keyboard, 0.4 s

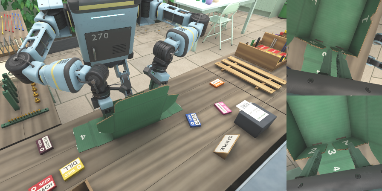R -159 550 483, 3 100 -7, 46 -8 -88, 63. L 41 519 616, -21 97 -13, -56 -1 83, 12. Base. Camera 634, 0 66 75, 100 0 0

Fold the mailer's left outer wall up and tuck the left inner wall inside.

L> d49 f5 w28 i5 q27 l1 x12
